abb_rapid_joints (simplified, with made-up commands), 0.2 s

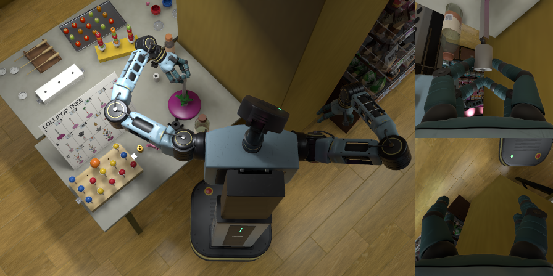R joints 33 131 -38 139 115 -67 -71, 276 -385 243, 0 0 -100, 0 100 0, 112, tips 19 -66 131, 19 66 131, -19 66 131, -19 -66 131. L joints 82 69 -77 92 -46 91 8, 435 243 282, -23 -70 -68, 96 -29 -2, 22, tips 18 18 129, 19 -20 131, -19 -5 125, -19 5 125. Torso joints 637. Base. Camera -493 187 1897, 37 -2 -93, 1 -100 3
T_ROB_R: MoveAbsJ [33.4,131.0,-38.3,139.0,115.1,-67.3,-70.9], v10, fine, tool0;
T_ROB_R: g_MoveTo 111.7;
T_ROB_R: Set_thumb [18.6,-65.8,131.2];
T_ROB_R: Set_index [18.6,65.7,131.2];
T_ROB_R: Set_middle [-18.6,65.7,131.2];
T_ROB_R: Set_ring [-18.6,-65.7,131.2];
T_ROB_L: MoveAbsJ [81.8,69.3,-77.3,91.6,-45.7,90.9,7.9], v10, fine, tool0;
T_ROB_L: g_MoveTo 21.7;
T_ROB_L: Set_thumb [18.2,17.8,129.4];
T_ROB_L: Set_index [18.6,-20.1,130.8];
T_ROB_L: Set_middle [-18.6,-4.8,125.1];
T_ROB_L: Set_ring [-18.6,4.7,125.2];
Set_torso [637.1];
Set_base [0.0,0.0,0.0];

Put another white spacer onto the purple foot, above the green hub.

T_ROB_L: MoveAbsJ [80.0,68.5,-78.2,90.8,-46.7,90.2,6.0], v80, fine, tool0;
T_ROB_L: g_MoveTo 7.0;
T_ROB_L: Set_thumb [18.2,-11.3,114.4];
T_ROB_L: Set_index [18.6,26.8,96.9];
T_ROB_L: Set_middle [-18.6,22.9,104.1];
T_ROB_L: Set_ring [-18.6,-22.1,104.5];
